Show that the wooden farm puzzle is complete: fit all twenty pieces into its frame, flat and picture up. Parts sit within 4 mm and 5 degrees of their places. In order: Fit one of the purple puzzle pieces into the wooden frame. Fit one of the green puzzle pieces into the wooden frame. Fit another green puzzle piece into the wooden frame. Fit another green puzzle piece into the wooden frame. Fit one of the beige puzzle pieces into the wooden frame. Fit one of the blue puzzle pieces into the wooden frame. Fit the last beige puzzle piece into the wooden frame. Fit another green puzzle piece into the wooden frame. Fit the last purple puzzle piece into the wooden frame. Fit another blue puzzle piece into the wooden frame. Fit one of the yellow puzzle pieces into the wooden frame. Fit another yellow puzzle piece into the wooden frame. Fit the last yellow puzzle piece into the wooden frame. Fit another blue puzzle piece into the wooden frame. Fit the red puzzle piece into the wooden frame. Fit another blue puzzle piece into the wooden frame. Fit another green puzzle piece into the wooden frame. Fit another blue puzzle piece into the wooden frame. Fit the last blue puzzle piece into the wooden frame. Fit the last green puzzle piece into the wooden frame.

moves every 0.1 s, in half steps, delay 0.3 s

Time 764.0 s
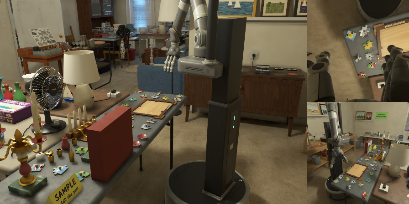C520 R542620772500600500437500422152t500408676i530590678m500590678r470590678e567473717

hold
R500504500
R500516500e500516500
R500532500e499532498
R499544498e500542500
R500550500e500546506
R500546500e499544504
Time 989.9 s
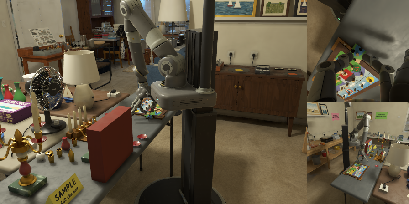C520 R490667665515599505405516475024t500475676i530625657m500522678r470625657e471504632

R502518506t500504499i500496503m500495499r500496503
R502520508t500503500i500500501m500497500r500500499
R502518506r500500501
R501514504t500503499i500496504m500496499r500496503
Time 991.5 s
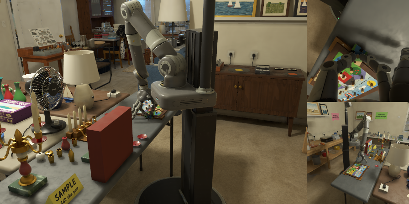C520 R491672666515599505405516474007t500483676i530617663m500514678r470617663e471508638

R524468535489506505500e527486508
R538474558481508507500i500499500r500496502e534500537
R553486577475510508500i500498501r500498501e536522567
R563496591472512511500i500497502r500498501e540540591
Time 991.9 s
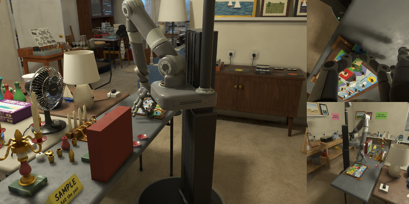C520 R492666669513599502404513475007t500484676i530611668m500514678r470609669e476504637

R558508582474510513500e550546597
R548518564480508509500e548546583
R529522540487506505500e529540557
R511524520495504503500e513530534
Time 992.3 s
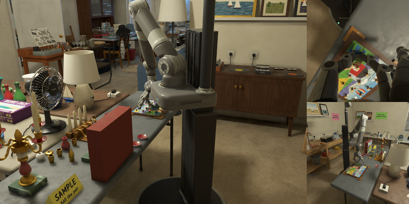C520 R504663686505598483402502481007t500484676i530608670m500514678r470606671e485511654

R503520505
R502514499
hold
R500502500
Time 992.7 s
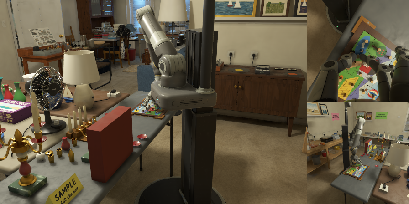C520 R509668693500596474401496485007t500484676i530607671m500514678r470605671e490518663

hold
hold
R500502500500502500500
R500504500500504500500
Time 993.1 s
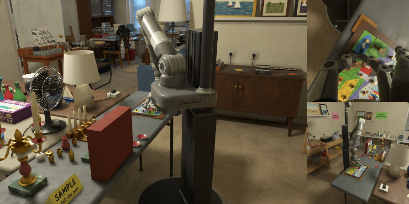C520 R509670693500597474401496485007t500484676i530607671m500514678r470605671e490518664

R500506500
R500506500
R500508500
R500510500
R500508500
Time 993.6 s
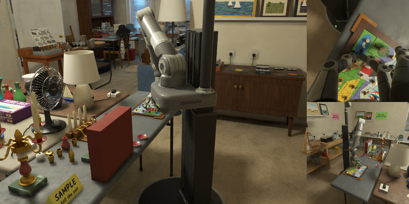C520 R509671693500597474401496486007t500484676i530607671m500514678r470605671e490519664

R500504500
R500502500
hold
hold
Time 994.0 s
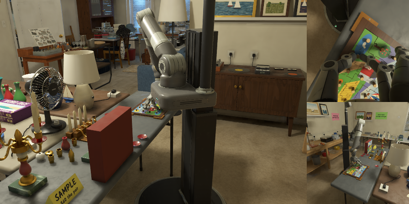C520 R509673693500597474401496486007t500484676i530607671m500514678r470605671e490520665

Rt500503499m500495499
Rt500501500m500498500
Rt500499500m500501500
Rt500498500m500502500
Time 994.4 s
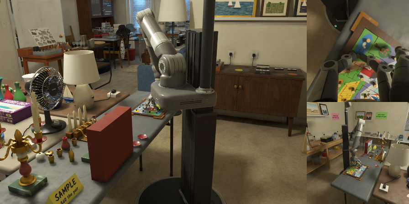C520 R509673693500597474401496486007t500484676i530607671m500514678r470605671e490520665

Rt500496500m500504500
Rt500495500m500504500
Rt500493500i500509494m500506500r500509494
Ri500513491r500514490
Ri500513490r500515489
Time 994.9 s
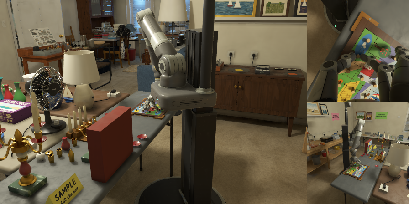C520 R509673693500597474401496486014t500480676i530607671m500518678r470605671e490520665

Ri500510492r500511491
Ri500506494r500507494
Ri500504496
Ri500502498r500503498
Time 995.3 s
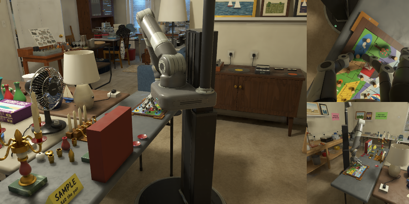C520 R509673693500597474401496486023t500475676i530620661m500522678r470620661e490520665

hold
Ri500501499
R500494500
R500486500
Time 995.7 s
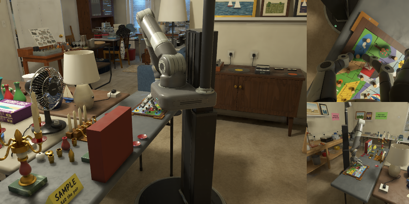C520 R509673693500597474401496486024t500475676i530624657m500522678r470625657e490520665

R500474500
R500460500502500499500t500497500m500503500
R499442498506500500500t500489500m500512500
R499426498511500501500t500481500m500520500
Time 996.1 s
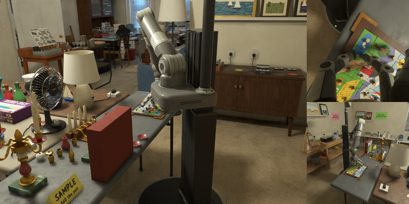C520 R509670693500597474401496486024t500475676i530624657m500522678r470625657e490518664

R501412498516502500500t500475499m500525499
R499404496520502499500t500472499m500527499e513422406
R499408496522500498500t500470499m500528499
R499420496520500499500t500470500m500528500
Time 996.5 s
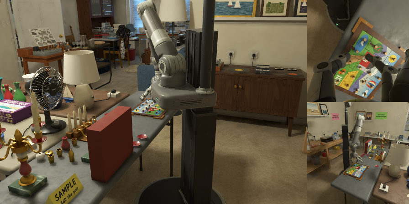C520 R509654693499599483401497487056t500460677i530624657m500540679r470625657e493504651

R501442498514500498500t500469500m500528500
R502466499508500498500t500472500m500521501
R499486502t500484500m500515500
R500496500500500500500t500494500m500509499
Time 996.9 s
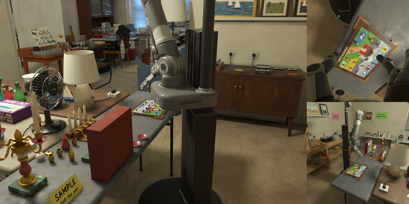C520 R509636693499600499401499487124t500426677i530624657m500574679r470625657e499491632

R500500500t500496498
Rt500497499
Rm500501500
hold
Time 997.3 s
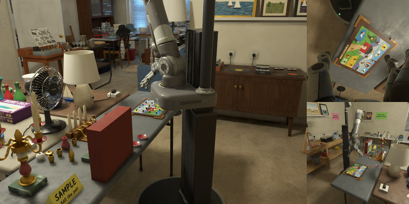C520 R509634693500600500401500487152t500410677i530624657m500590678r470625657e499490630

hold
hold
hold
hold
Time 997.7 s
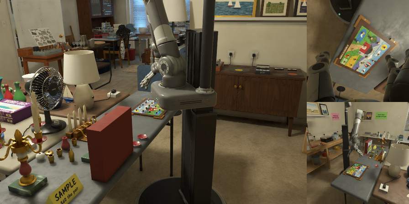C520 R509634693500600500401500487152t500407676i530624657m500591678r470625657e499490630

hold
hold
hold
hold
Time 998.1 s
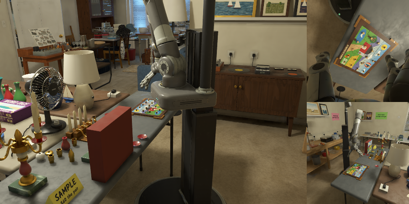C520 R509634693500600500401500487152t500407676i530624657m500591678r470625657e499490630

hold
hold
hold
hold
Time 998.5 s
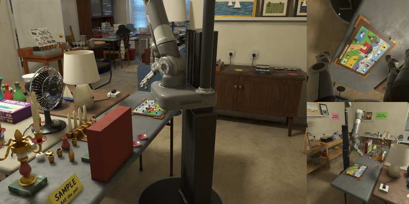C520 R509634693500600500401500487152t500407676i530624657m500591678r470625657e499490630

done
